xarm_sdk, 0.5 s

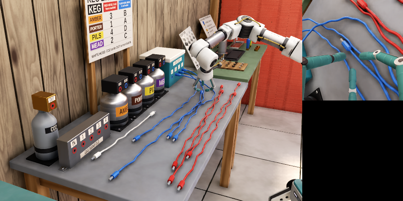R 631 -316 64, -6 -67 -74, 6 74 -67, 30, tips 0 -21 199, 19 11 199, -19 11 200. Base. Camera 898 1311 643, 1 -93 -37, -100 -1 0
arm.set_servo_cartesian([630.6, -316.2, 63.9, -137.9, -0.4, 175.1])
arm.set_gripper_position(148)
arm.move_thumb(0.0, -21.5, 199.3)
arm.move_index(18.6, 10.7, 199.5)
arm.move_middle(-18.9, 10.9, 199.9)
base.move(0.0, 0.0, 0.0)

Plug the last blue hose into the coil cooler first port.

arm.set_servo_cartesian([631.2, -351.2, 44.2, -138.3, 0.1, 176.5])
arm.set_gripper_position(205)
arm.move_thumb(0.0, -27.5, 199.3)
arm.move_index(24.5, 13.9, 199.5)
arm.move_middle(-23.9, 13.9, 199.9)
base.move(0.1, 0.2, 0.0)
